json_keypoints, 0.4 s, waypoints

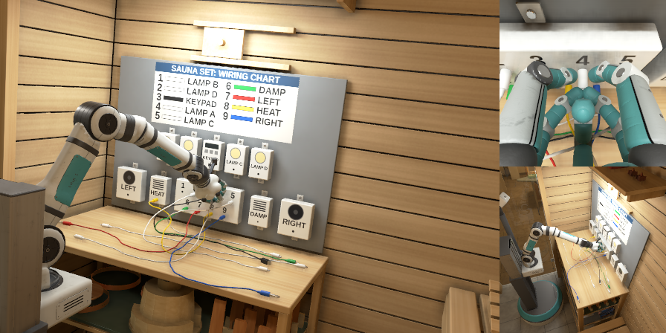R 778 -165 155, 82 0 -57, -46 -59 -66, 19, tips 0 -24 147, 24 -8 147, 3 7 145, 13 -17 93, -8 0 145. Base. Camera -892 -927 609, 92 35 -17, 37 -92 11
{"arm": {"points": [679.3, -165.6, 223.0, 786.9, -153.8, 167.6, 768.8, -177.0, 141.5], "thumb": [0.0, -24.0, 146.6], "index": [23.9, -8.1, 147.0], "middle": [3.1, 7.4, 145.2], "ring": [12.6, -16.7, 93.5], "little": [-7.8, -0.1, 145.1]}, "base": [0.0, 0.0, 0.000]}

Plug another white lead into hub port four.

{"arm": {"points": [684.1, -165.6, 223.3, 791.6, -154.6, 168.0, 774.7, -176.6, 143.2], "thumb": [0.0, -25.0, 147.5], "index": [24.1, -7.8, 147.3], "middle": [-3.0, -3.6, 137.3], "ring": [12.6, -16.6, 93.8], "little": [4.4, 1.5, 137.5]}, "base": [0.1, 0.0, 0.000]}
